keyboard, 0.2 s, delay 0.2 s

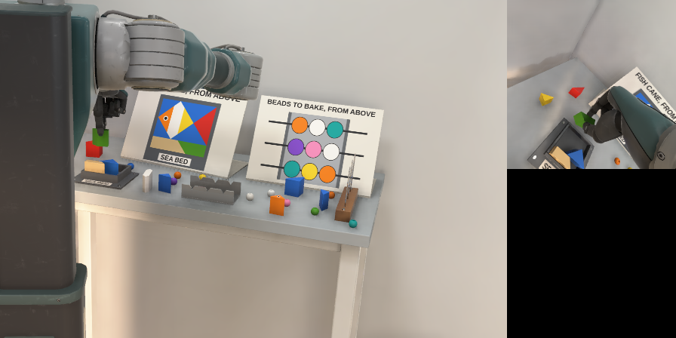R -329 501 1656, -1 100 1, 3 -1 100, 4, tips 16 33 124, 16 57 126, 6 45 63, -10 42 56, -22 41 51. Base. Camera 606, 2 33 94, 100 -6 0

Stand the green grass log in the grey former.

> d14 f7 s24 e4 x4
